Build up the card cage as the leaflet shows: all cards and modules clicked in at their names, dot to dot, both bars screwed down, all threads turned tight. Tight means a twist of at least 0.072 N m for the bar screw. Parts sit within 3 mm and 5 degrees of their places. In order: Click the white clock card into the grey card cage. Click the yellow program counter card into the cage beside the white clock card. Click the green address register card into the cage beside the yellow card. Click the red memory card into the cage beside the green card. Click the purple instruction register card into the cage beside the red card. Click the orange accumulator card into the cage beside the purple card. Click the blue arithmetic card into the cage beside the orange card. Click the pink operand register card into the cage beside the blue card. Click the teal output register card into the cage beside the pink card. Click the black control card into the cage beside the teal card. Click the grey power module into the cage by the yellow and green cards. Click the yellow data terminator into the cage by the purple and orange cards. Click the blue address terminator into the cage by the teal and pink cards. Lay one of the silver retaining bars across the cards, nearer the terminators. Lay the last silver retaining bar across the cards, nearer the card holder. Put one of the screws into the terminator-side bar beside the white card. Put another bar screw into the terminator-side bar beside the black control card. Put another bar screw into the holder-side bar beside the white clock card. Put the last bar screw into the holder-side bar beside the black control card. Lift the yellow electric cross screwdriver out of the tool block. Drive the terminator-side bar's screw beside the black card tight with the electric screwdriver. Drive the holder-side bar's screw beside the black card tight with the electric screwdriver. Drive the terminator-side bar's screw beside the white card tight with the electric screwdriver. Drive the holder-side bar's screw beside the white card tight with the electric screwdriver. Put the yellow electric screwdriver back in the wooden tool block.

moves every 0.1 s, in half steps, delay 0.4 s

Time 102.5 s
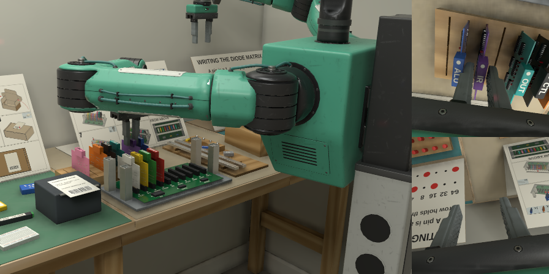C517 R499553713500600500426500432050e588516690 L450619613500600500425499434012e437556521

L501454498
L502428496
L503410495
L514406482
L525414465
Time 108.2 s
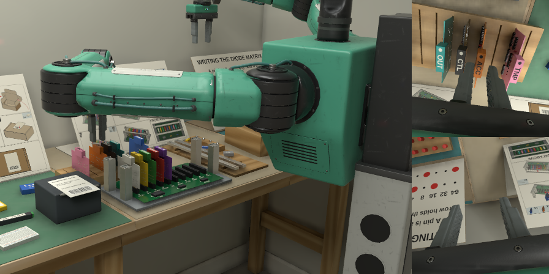C517 R499552713500600500426500432050e588515691 L429611594500600500424500435018e434553501

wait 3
L500512500
L498526499497500501500
L498536499
L500534500
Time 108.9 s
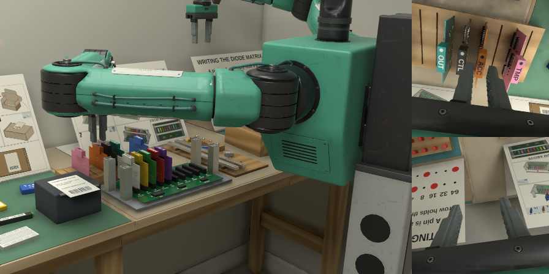C517 R499553713500600500426500432050e588515691 L429611595500600500424500434018e434553502

L501522498
hold
hold
L501498498502500501482
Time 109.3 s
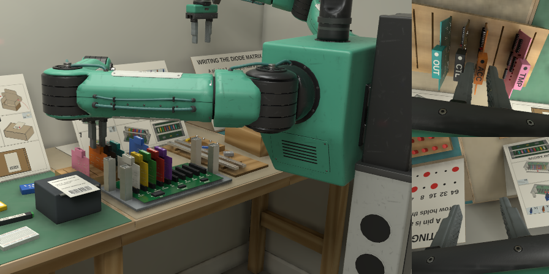C517 R499553713500600500426500432050e588515691 L429617595499600498424499434018e434555503

hold
hold
hold
hold
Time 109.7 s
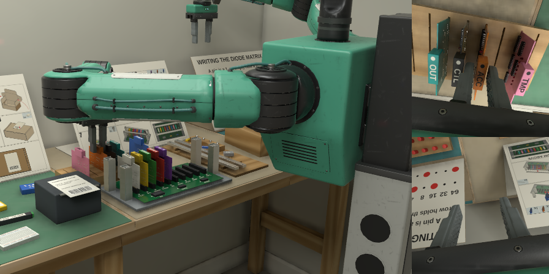C517 R499552713500600500426500432050e588515691 L429619595499600499424498435018e434557503

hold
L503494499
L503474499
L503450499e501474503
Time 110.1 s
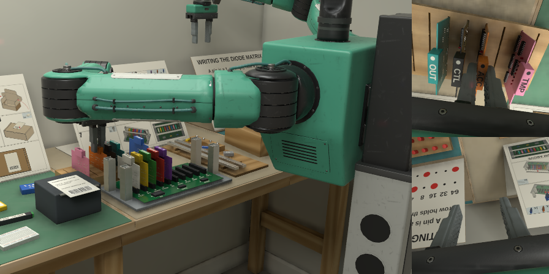C517 R499553713500600500426500432050e588515691 L429619595499600499424499434011e434557503

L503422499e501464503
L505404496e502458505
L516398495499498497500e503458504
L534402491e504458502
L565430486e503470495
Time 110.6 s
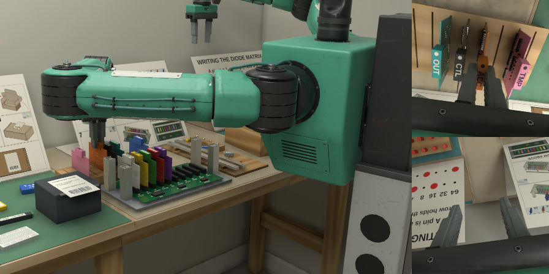C517 R499553713500600500426500432050e588515691 L429614595499600499424499435011e434554502

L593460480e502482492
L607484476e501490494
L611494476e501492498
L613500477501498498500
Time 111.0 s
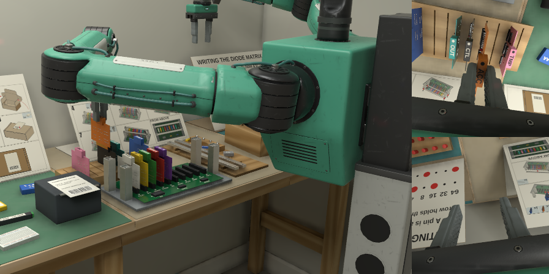C517 R499552713500600500426500432050e588515691 L432594594500600499425499434011e435545502

L611506476
L606522478
L593542480
L563572487e497530519
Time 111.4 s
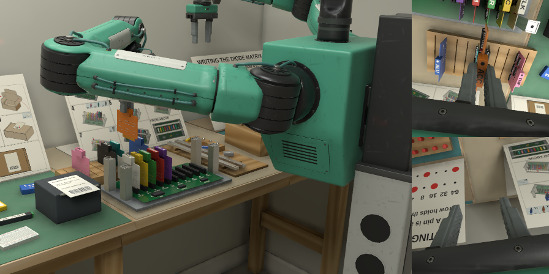C517 R499552713500600500426500432050e588515691 L453588590499600499425499434011e435541500

L530592493e496542512
L511584497
L504560497
L501530498
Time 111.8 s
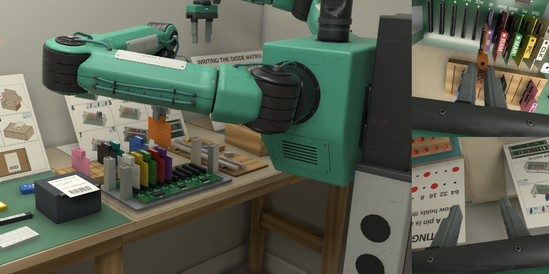C517 R499552713500600500426500432050e588515691 L475593587500600500426500433011e435543503

hold
hold
hold
hold
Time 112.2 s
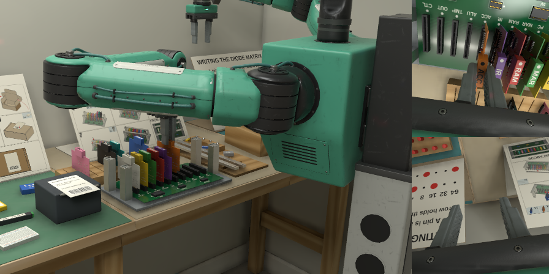C517 R499553713500600500426500432050e588516690 L479610586501600499426500433011e435550505

hold
L499496497
hold
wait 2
L500498500
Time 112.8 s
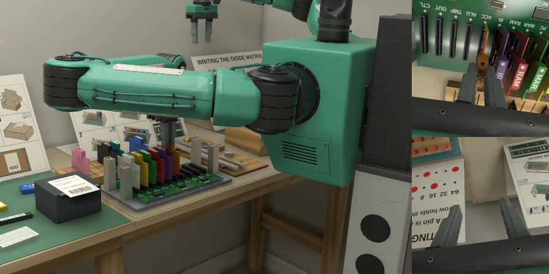C517 R499553713500600500426500432050e588516690 L479611586500600499426500433011e435551505

L499498502
L499502502
L500508500
L501512498
L499516497
L499526497501498498500
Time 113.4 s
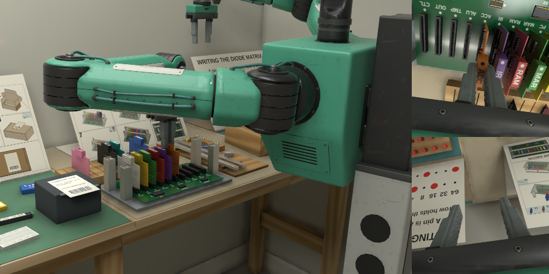C517 R499553713500600500426500432050e588516690 L478611586500600499426500433011e435551505

L498536499
L498544499
L498552499
hold
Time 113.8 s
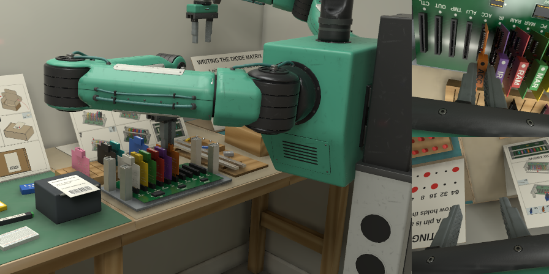C517 R499552712500600500426500432050e588516691 L478611586500600500426500433011e435551505

L495548502
L492532503
L494520504
L494516504
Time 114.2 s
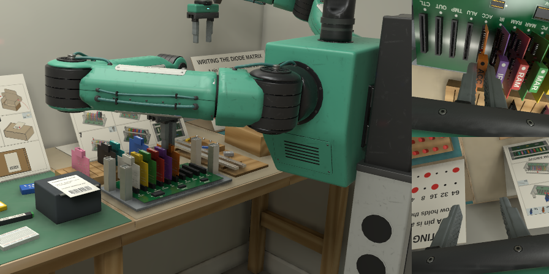C517 R500552712500600500426500432050e588516690 L479612586500600501426500433011e435552505

hold
hold
hold
L498506499
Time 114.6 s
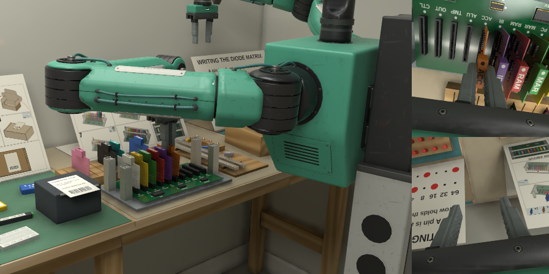C517 R499553713500600500426500432050e587516690 L479612586502600499426501433011e435553505

L498498499
L498496499
hold
hold
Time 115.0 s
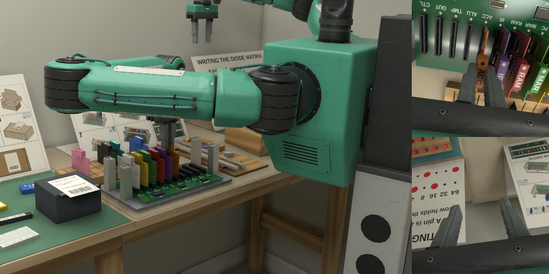C517 R499552712500600500426500432050e588516690 L478612586501600499426501433011e435553505

hold
L501498498
hold
L501500498
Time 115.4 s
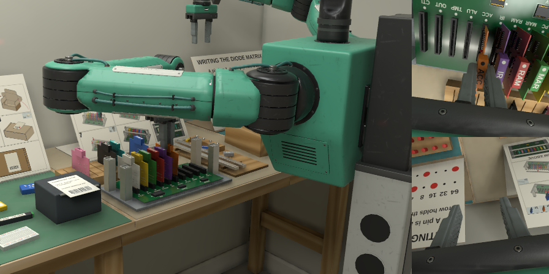C517 R499552713500600500426500432050e588516691 L478612587501600500426501432011e435552504

L501502498
L501506498
L501506498
L501508498
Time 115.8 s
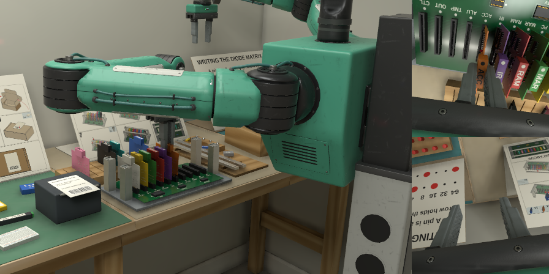C517 R499552713500600500426500432050e588516690 L478612586501600500426501432011e435552504

hold
L501506498
hold
hold
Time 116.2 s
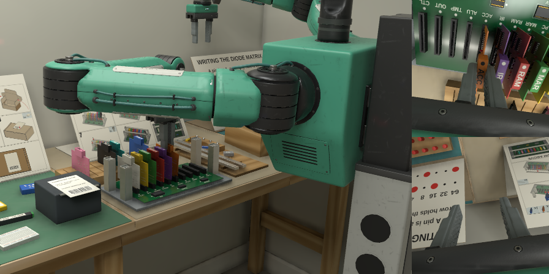C517 R499552713500600500426500432050e588516691 L478612586501600500426501432011e435552505

hold
L500504496
hold
L499506497
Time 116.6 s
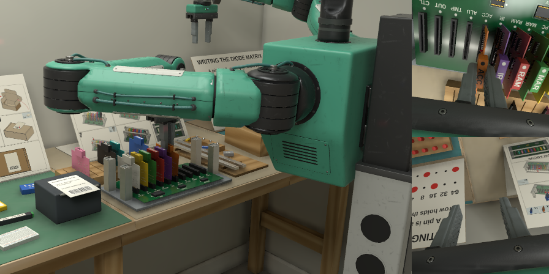C517 R499553713500600500426500432050e588516690 L478612586501600500426501432011e435552505

L498506499
hold
L500504500
hold
L502506501
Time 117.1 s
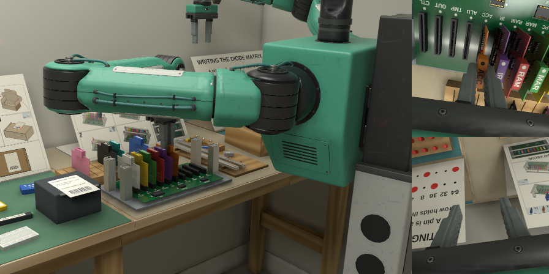C517 R499552713500600500426500432050e588516690 L478612586501600500426501433011e435553504

hold
L504504500
L504504497
hold
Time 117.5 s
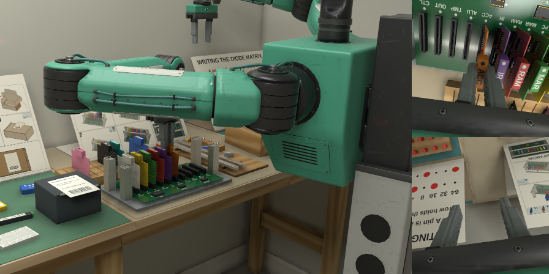C517 R499552713500600500426500432050e588516690 L478612587501600500426501433011e435553505

L505504496
L505506496
L503504495
L501504494
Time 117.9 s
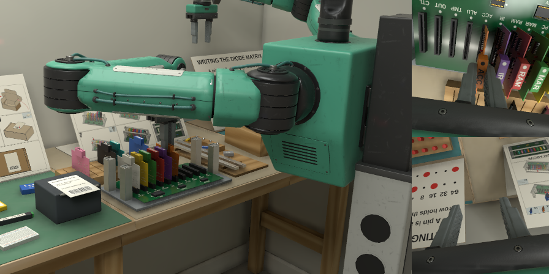C517 R499553713500600500426500432050e588516690 L478612587500600500426500432011e435552505

L499506493
hold
L498506495
L496506495
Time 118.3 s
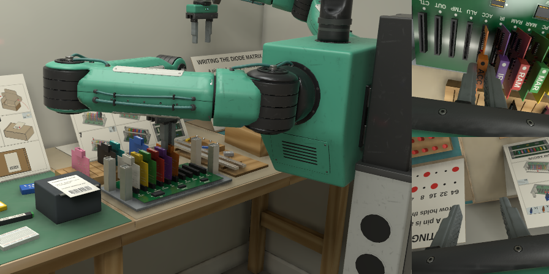C517 R499552713500600500426500432050e588516690 L478612586500600501426500432011e435552505

hold
L496506498497500501500
L496506500
hold
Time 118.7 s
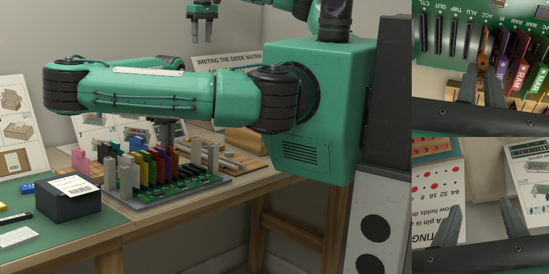C517 R499552713500600500426500432050e588516691 L478612586501600501426502433011e434553503

L496506500
L496506503
L498506504
hold
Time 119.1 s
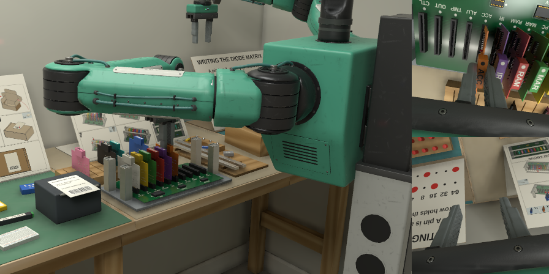C517 R499552713500600500426500432050e588516690 L478612586502600500426502433011e435553504

L501504503
L504504502
hold
L506504501
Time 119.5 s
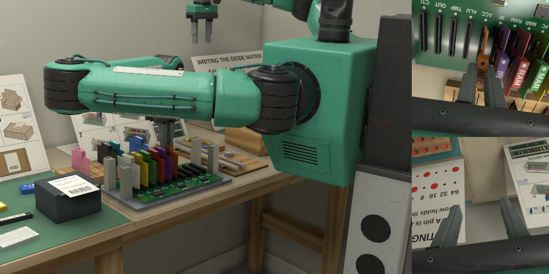C517 R499552712500600500426500432050e588516690 L478612587501600499426501433011e435553505

L507504499
L508504497
L509504496
L510504494
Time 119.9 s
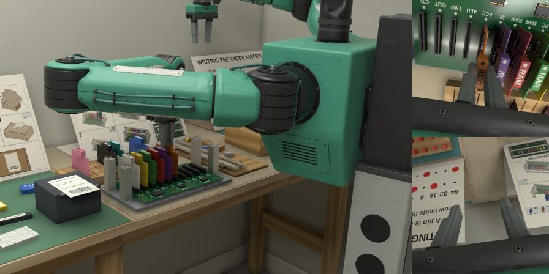C517 R499553713500600500426500432050e588516690 L478612587500600499426500433011e435552506

hold
L506504496
L504506497
L504506497500502496500
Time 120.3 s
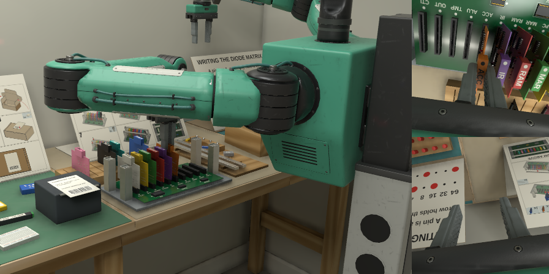C517 R499553713500600500426500432050e588516690 L478612587499600500426499433011e435552506

hold
L503506499499502497500
L502506496
hold
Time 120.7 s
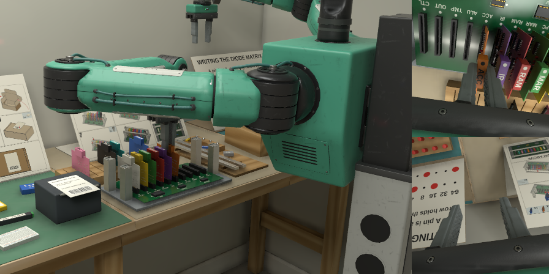C517 R499552713500600500426500432050e588516691 L479612587499600500426500433011e435552505

L503506495
L501506494
L500506491
L499504493
L497504492
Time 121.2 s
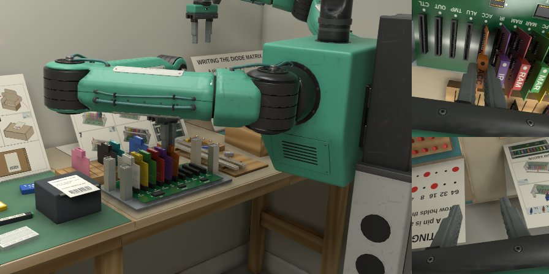C517 R499553713500600500426500432050e588516691 L479612586500600501425500434011e435553505

L496506494
L496506495
L496506495
L493506496
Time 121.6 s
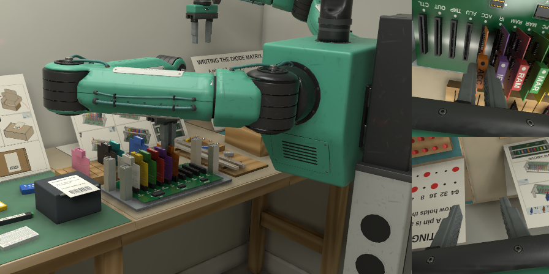C517 R499553713500600500426500432050e588516691 L478612586500600501425501434011e434553504

L492506498
L491506500
L493506501
L493506501498502504500
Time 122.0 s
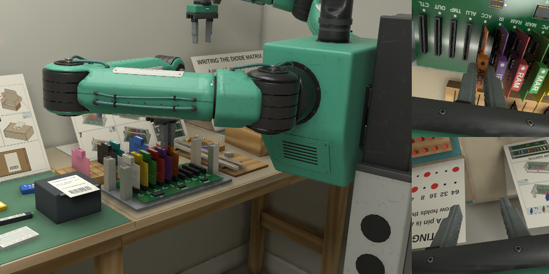C517 R499552713500600500426500432050e588516691 L478612586501600501425502434011e434553503

L495506502
L496506503
hold
L500504500
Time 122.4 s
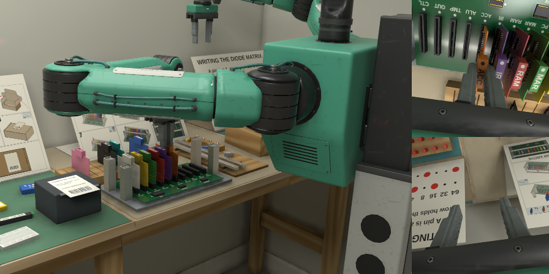C517 R499552713500600500426500432050e588516690 L478612586502600500425502434011e434553503

L502504501
L504504502
L504506500
L505504498
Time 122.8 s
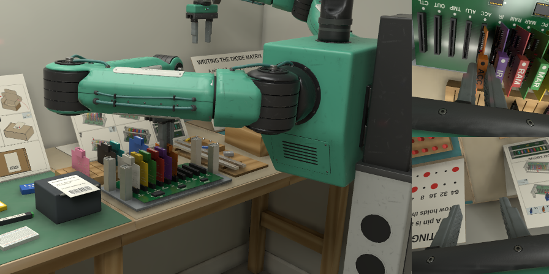C517 R499552713500600500426500432050e588516690 L477612587502600499425501434011e435553505

L506504496
L506504496
L507504495
L506504492
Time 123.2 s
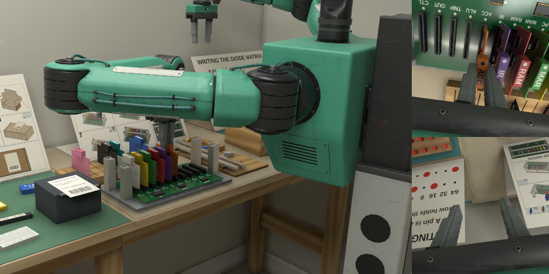C517 R499552713500600500426500432050e588516690 L478612587500600499425500434011e435553506

hold
L503506495
L503506499
hold
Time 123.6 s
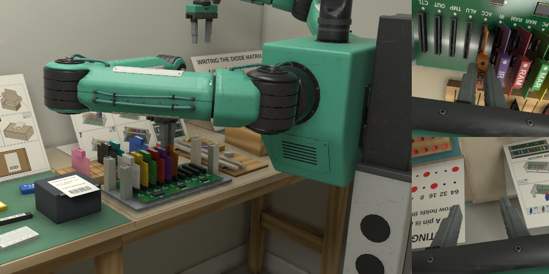C517 R499553713500600500426500432050e588516691 L478612587499600500425499434011e435553505

hold
L502506496
hold
L499506497
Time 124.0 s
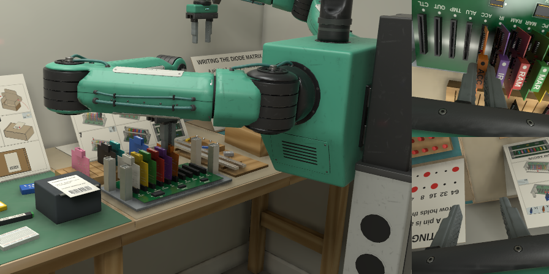C517 R499552713500600500426500432050e588516690 L478612586500600500425500434011e435553505

L499506497499504497500
hold
L502506496500500500500
L499504497500498500500
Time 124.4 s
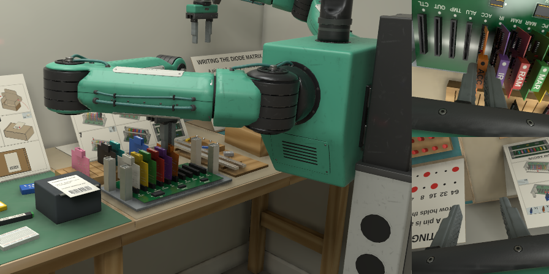C517 R499553713500600500426500432050e588516690 L478612586500600500425500434011e435553505

hold
L499506497498496499500
L501506498
L500506500499500502500
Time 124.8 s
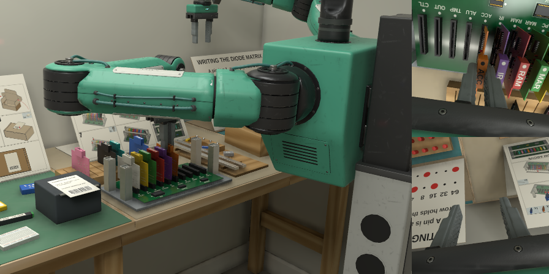C517 R499552713500600500426500432050e588516690 L478612586501600500424501434011e435553504

L499504497500506500500
L499506497
L501504498500500500500
L501506498499496502500
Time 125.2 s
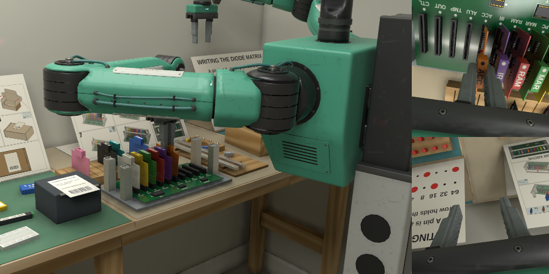C517 R499552713500600500426500432050e588516690 L478612586501600500426501433011e435553505

hold
L500504496500496500500
L500504496500498500500
L502504496500504500500
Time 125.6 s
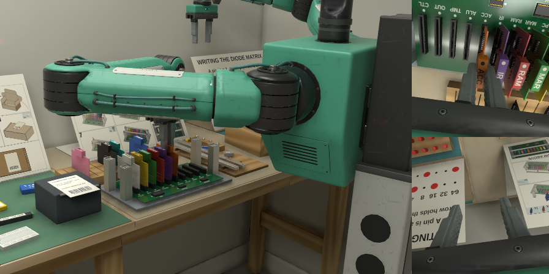C517 R499552713500600500426500432050e588516690 L478612587501600500424501435011e435553505

L500506496498508499500
L500506496498504499500
L500504496498498499500
L498504495498496499500
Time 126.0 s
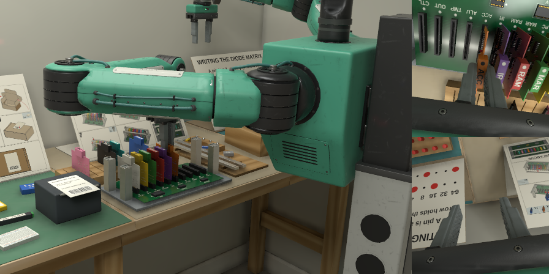C517 R499553713500600500426500432050e588516690 L478612586500600500426501433011e435553505

L497506496
L497506496497496501500
L499506497499500502500
L498504499499506502500
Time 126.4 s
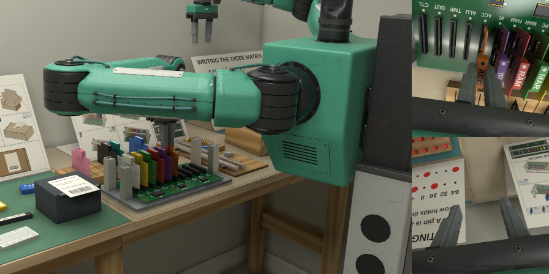C517 R499552713500600500426500432050e588516691 L478612586501600501425501434011e434553504

hold
L500506500
L500506500499498502500
L500504500500496500500
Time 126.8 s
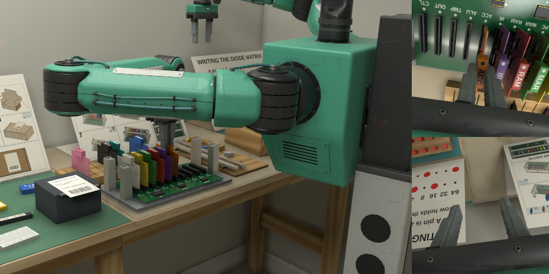C517 R499552713500600500426500432050e588516690 L478612586501600500426501433011e435554504

L501504498500494500500
L504506497500498500500
L504504497500504500500
L504504497501508498500
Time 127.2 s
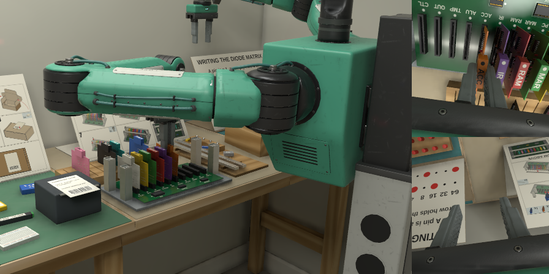C517 R499552713500600500426500432050e588516690 L478612587501600500425500434011e435553505

L505504496501504498500
L504506493501498498500
hold
L501504494498496499500
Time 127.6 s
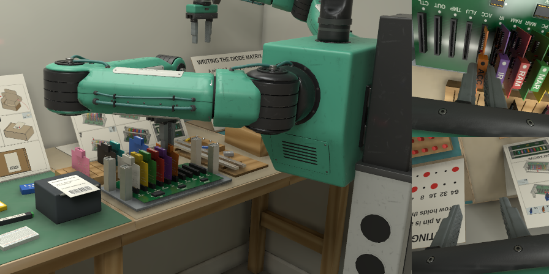C517 R499553713500600500426500432050e588516690 L478612587500600500425500434011e435553505

L501504494496496498500
L498504495496500498500
L497506496498506499500
L496506498498506499500
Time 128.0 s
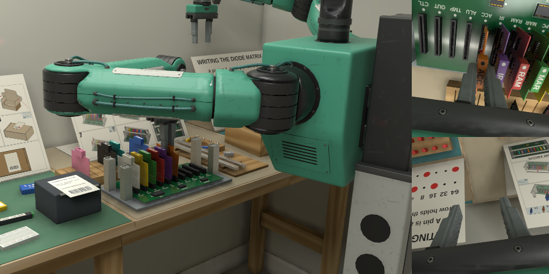C517 R499552713500600500426500432050e588516691 L478612586500600501425501434011e434554504

hold
L495506497497500501500
L496504500
L495506502
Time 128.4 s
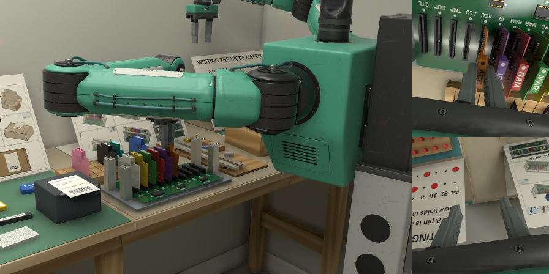C517 R499552713500600500426500432050e588516691 L478612586501600501425501434011e434554504

L496506503500496504500
L497506501501494503500
L500504500501498503500
L500504500502504501500
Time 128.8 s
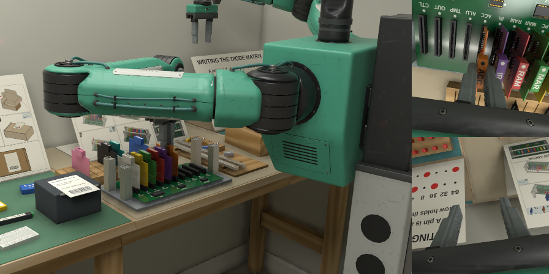C517 R499553713500600500426500432050e588516690 L478612586502600500424502434011e435554504

L502504501500508500500
L503504499500504500500
L505504498500498500500
L506504496500494500500
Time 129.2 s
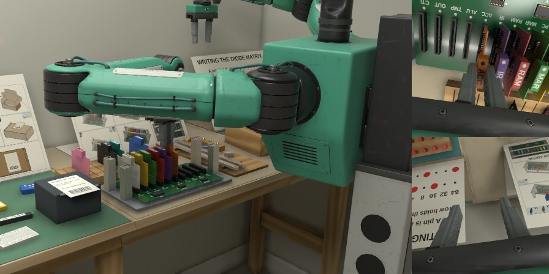C517 R499552713500600500426500432050e588516690 L478612587501600500426501433011e435554505

L506504496501494498500
L507504495501498498500
L508504493501504498500
L507506495499508497500
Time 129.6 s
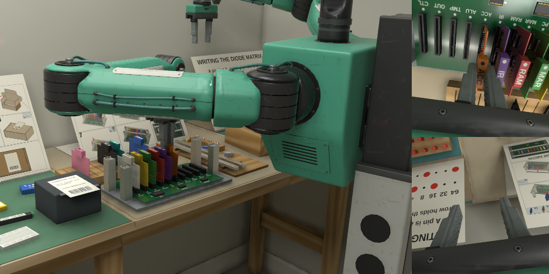C517 R499553713500600500426500432050e588516690 L478612587500600499424500434011e435554505

L504504497
L501506498
L501506498500500496500
L501506498499494497500
